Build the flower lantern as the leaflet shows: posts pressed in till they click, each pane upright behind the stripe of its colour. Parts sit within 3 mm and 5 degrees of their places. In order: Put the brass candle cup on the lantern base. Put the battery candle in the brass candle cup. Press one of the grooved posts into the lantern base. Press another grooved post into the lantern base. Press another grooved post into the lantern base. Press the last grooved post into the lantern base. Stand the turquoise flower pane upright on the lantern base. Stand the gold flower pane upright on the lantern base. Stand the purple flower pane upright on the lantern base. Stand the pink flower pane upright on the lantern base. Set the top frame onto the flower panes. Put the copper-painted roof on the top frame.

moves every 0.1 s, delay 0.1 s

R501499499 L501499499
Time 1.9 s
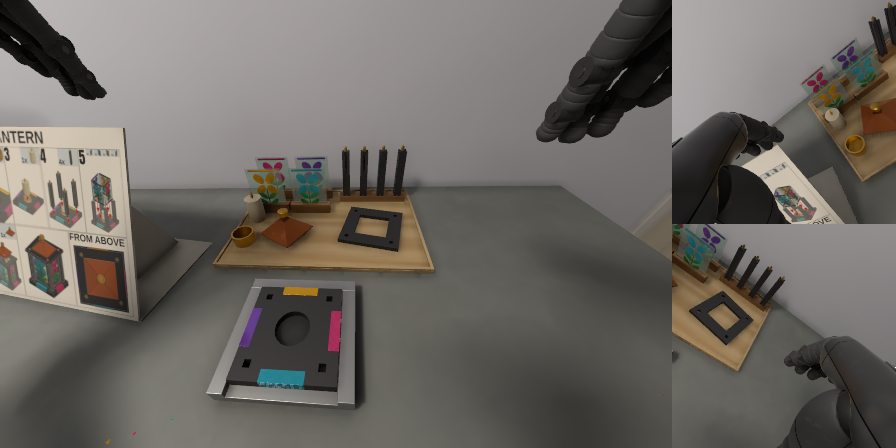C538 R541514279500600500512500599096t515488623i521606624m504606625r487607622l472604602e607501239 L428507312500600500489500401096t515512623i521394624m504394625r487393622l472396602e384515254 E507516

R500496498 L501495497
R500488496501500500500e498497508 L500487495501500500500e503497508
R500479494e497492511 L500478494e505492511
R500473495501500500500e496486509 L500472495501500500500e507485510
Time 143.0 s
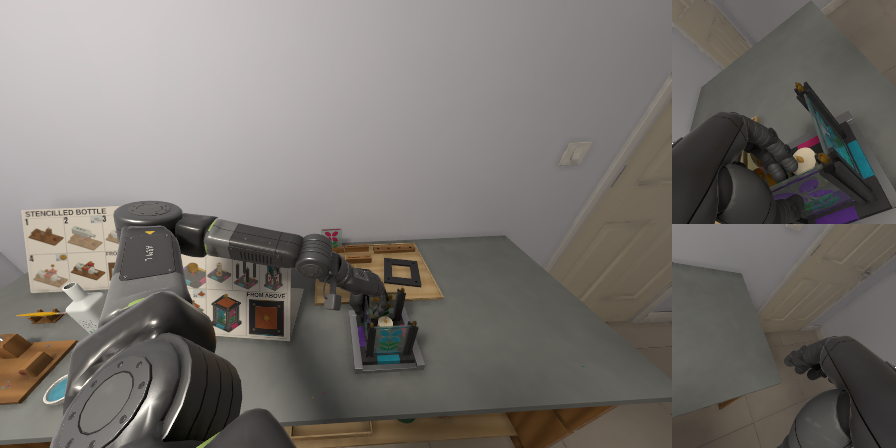C532 R596528279500600500569500572096t515488623i521606624m504606625r487607622l472604602e617526210 L519623338508600499402508483020t515471624i524435625m506436625r490459561l479461555e416558335 E544531

Lr500500502
Lr500500502l500500502
L501498499
L501497499
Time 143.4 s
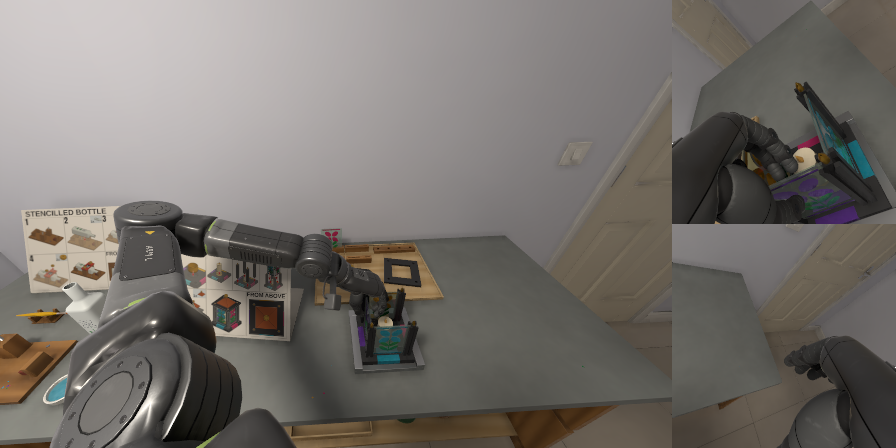C532 R596528279500600500569500572096t515488623i521606624m504606625r487607622l472604602e617526210 L519623338508600499402508483020t515471624i524436625m506436625r490460565l478461559e416558335 E544531

L501494499
L500488499
L500479500500499500500
L499469503500495501500
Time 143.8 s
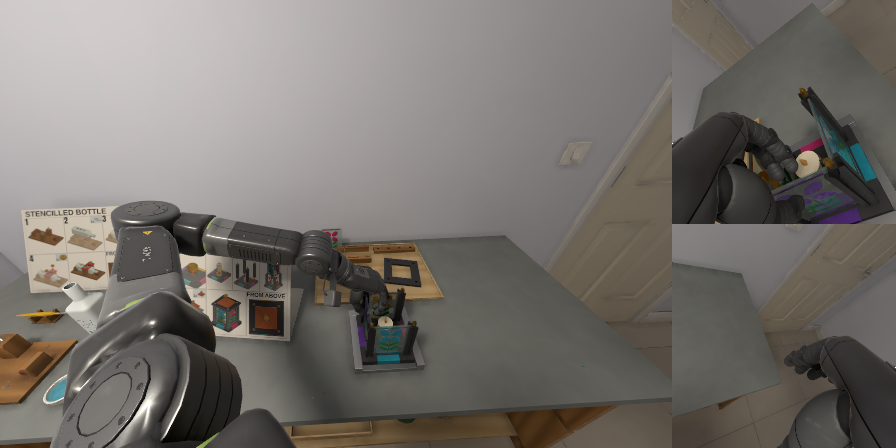C532 R596528279500600500569500572096t515488623i521606624m504606625r487607622l472604602e617526210 L519621338508600499402508483020t515471624i524436625m506436625r490459566l478461559e415558335 E544531

L497464511500490501500
L493466528500483501500
L489473545499479501500
L486483556499477501500
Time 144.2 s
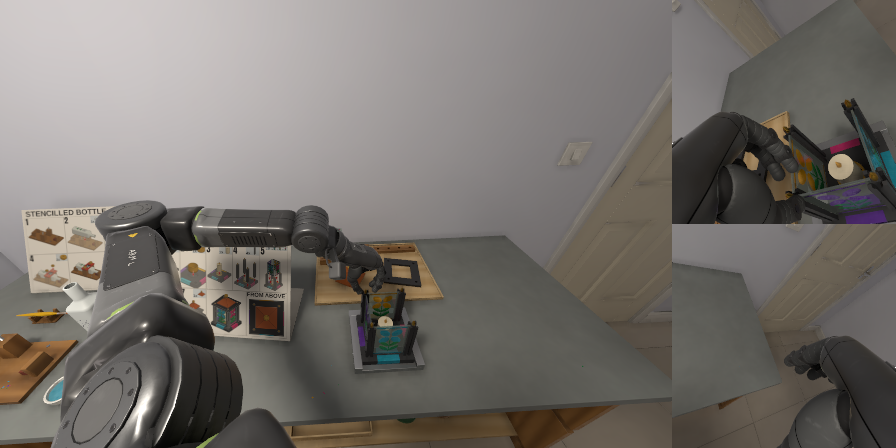C532 R596528279500600500569500572096t515488623i521606624m504606625r487607622l472604602e617526210 L518608344507600501405507470020t515471624i524436625m506436625r490459566l478461559e413557333 E544531

L485493559499476502500
L485499560499476502500
L486503560500477501500
L485505561500476501500e511494507
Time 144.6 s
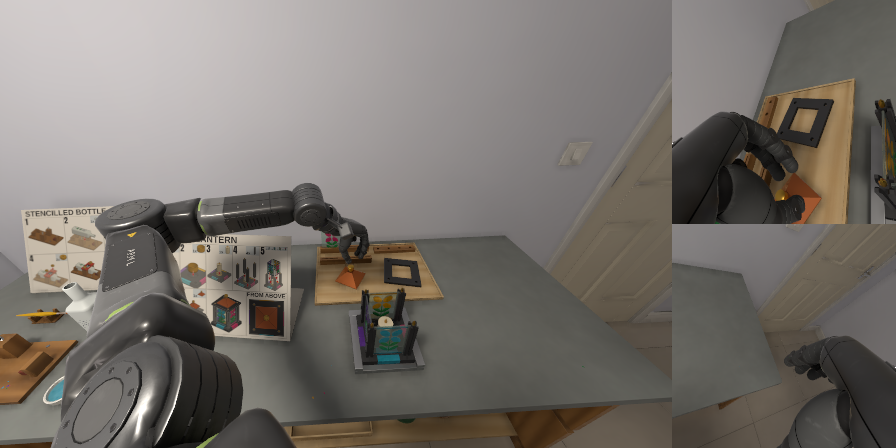C532 R596528279500600500569500572096t515488623i521606624m504606625r487607622l472604602e617526210 L512604368505600500420504440020t515471624i524436625m506436625r490459566l478461559e414556333 E544531

L485507559500476502500e515492509
L485508558500477502500e519491511
L486510558501477502500
L486509557501477501500
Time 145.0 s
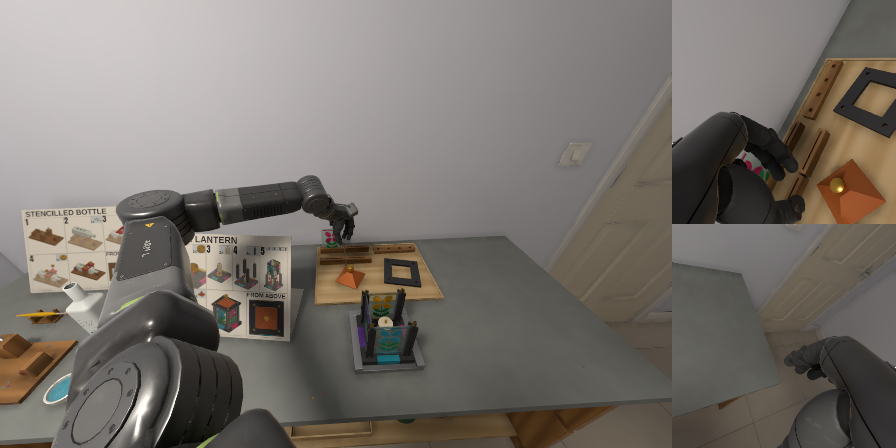C532 R596528279500600500570500572096t515488623i521606624m504606625r487607622l472604602e617526209 L504608397503600500448502414020t515471624i524436625m506436625r490459566l478461559e420554337 E544531

L487510554500478501500
L487510553500479501500
L487511552500480502500e536496514
L488512549501480502500e539497514
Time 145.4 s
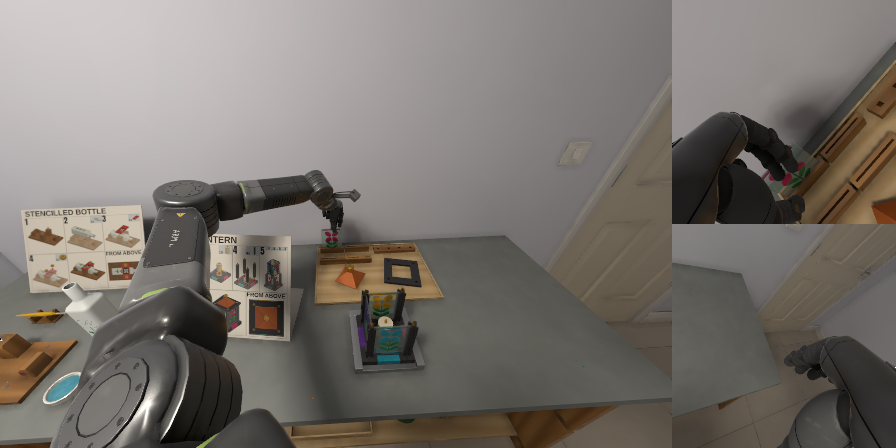C533 R596528279500600500569500572096t515488623i521606624m504606625r487607622l472604602e617526209 L499611417502600500474500404020t515471624i524436625m506436625r490459566l478461559e431552343 E544531

L490512542501482501500
L492513531501486501500
L495512518501490501500
L498507507
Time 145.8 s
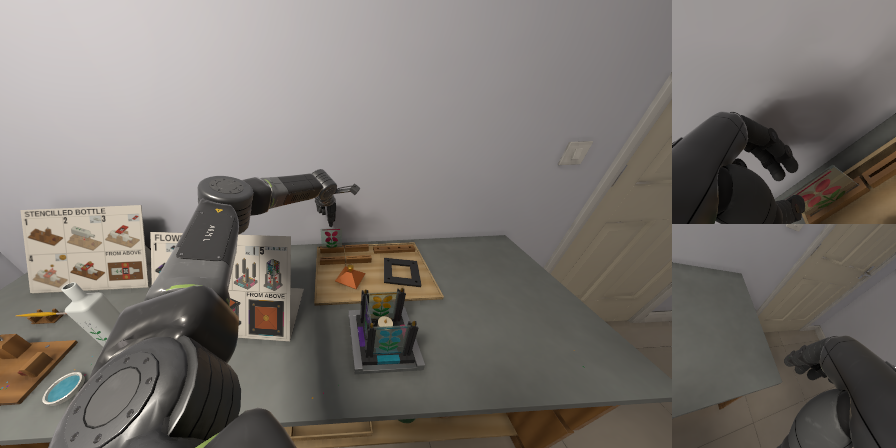C533 R596528279500600500569500572096t515488623i521606624m504606625r487607622l472604602e617526209 L494618435501600499501499400020t515471624i524436625m506436625r490459566l478461559e446552348 E544531

L500501501
hold
hold
L501500499
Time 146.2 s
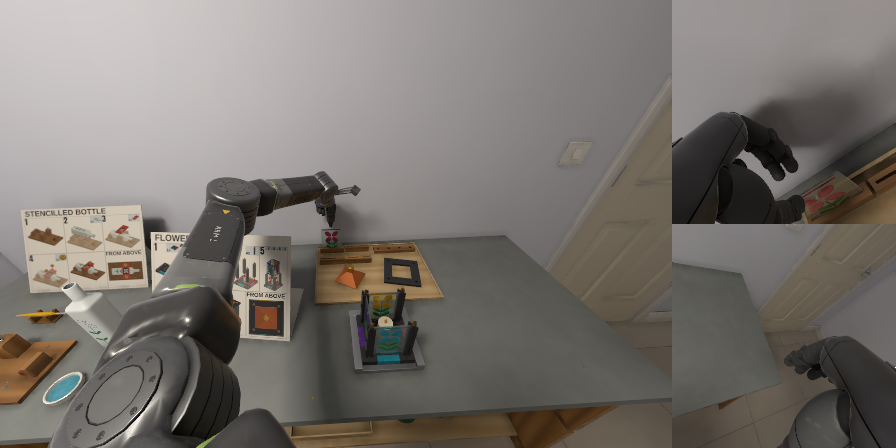C533 R596528279500600500569500572096t515488623i521606624m504606625r487607622l472604602e617526209 L493619437500600500503500400020t515471624i524436625m506436625r490459566l478461559e449554349 E544531

L500504499
L500509498
L500516498
L500520498500499500500
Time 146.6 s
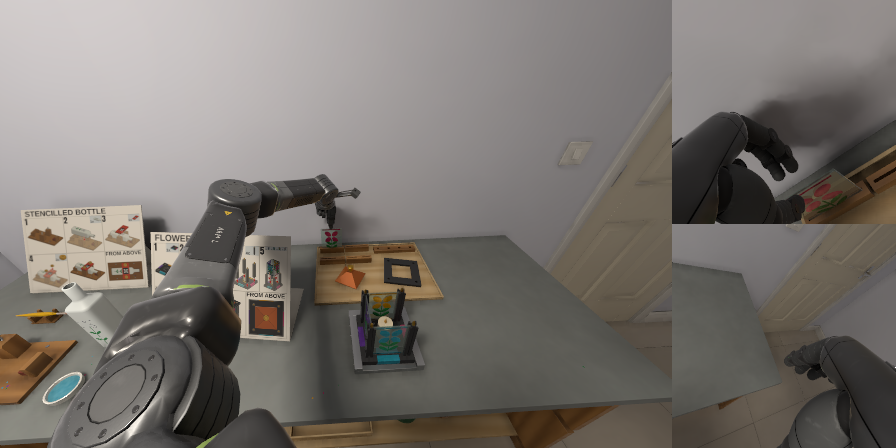C533 R596528279500600500569500572096t515488623i521606624m504606625r487607622l472604602e617526209 L493622437500600500503500400020t515471624i524436625m506436625r490459566l478461559e449555349 E544531

L500518498
L500512499
L500506499
hold
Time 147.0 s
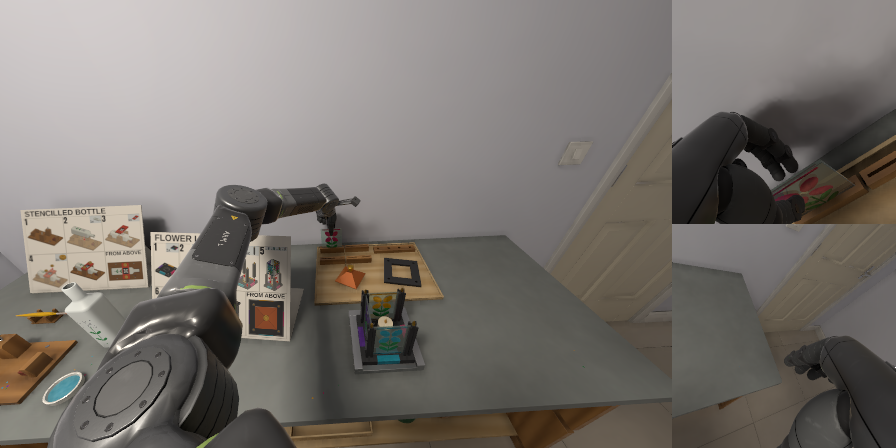C533 R596528279500600500569500572096t515488623i521606624m504606625r487607622l472604602e617526209 L494629437500600500504500400020t515471624i524436625m506436625r490459566l478461559e451558349 E544531

hold
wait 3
L499497498
hold
hold
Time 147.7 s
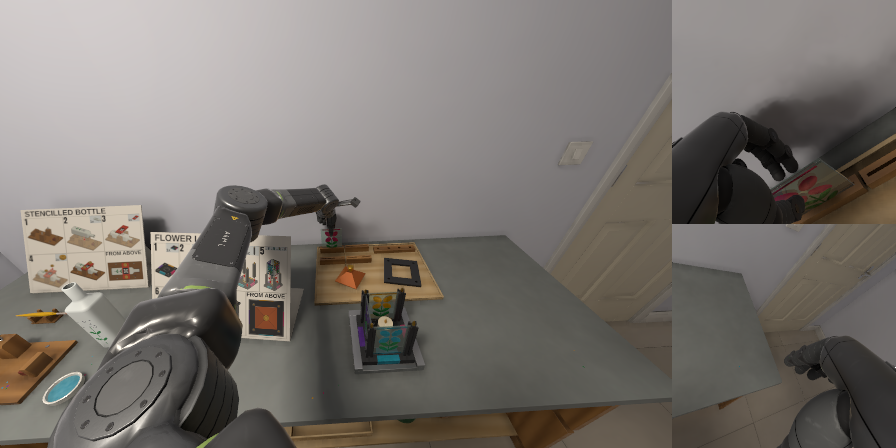C533 R596528279500600500569500572096t515488623i521606624m504606625r487607622l472604602e617526209 L493630436500600500504500400020t515471624i524436625m506436625r490459566l478461559e451558349 E544531

hold
Lt500495500i500504500m500504500
hold
Lt500495500i500504500m500504500
Lt500495500i500505500m500504500
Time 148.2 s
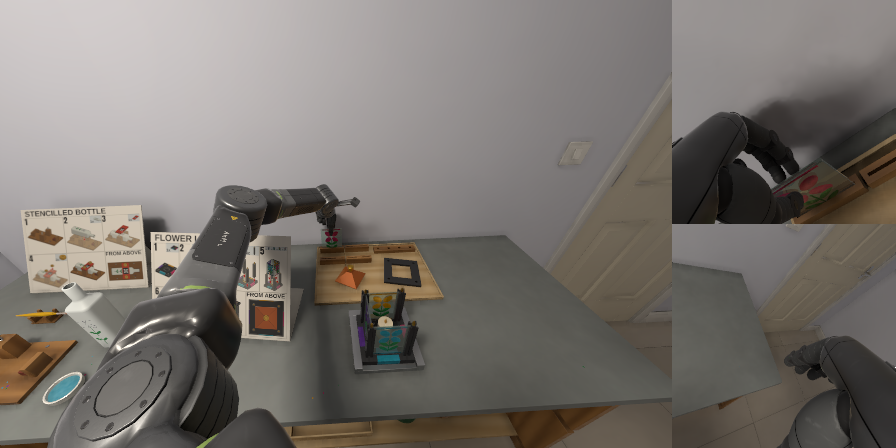C533 R596528279500600500569500572096t515488623i521606624m504606625r487607622l472604602e617526209 L493629436500600500504500400013t515467624i524439625m506439625r490459566l478461559e451558349 E544531

Lt500496500m500504500
Lt500495500i500505500m500504500
Lt500495500i500505500m500505500
Lt500495500i500505500m500505500
